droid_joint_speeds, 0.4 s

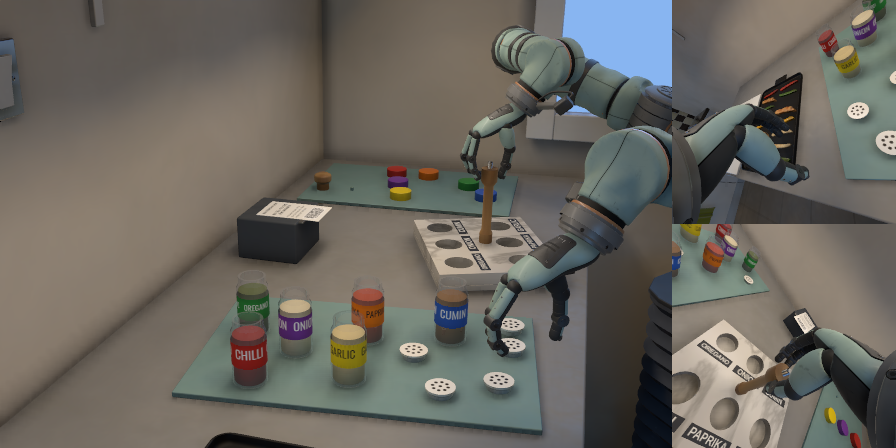R joints 111 85 -70 134 118 -116 132, 464 -226 160, 0 0 -100, 93 -36 0, 26, tips 11 18 105, 20 58 105, 4 56 104. L joints 107 63 -79 76 101 -76 62, 698 241 137, 0 0 -100, -100 0 0, 55, tips 12 -5 104, 20 -73 106, 5 -73 105. Torso joints 154. Base. Camera 1140 850 530, -33 -88 -35, -93 36 -1

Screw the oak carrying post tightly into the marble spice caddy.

[-0.79, 0.46, 0.64, -0.22, 0.02, 1.59, -3.18, 0.65, 0.000, -0.001, -0.002, 0.000, 0.000, 0.000, 0.000, 0.004, 0.001, 0.00, -0.01, 0.00, -0.01, 0.00, 0.00, -0.01, 0.32, 0.000, 0.000, 0.000, 0.000, 0.000, 0.000, 0.000, 0.000, 0.000, 0.000, 0.000, 0.000, 0.000]
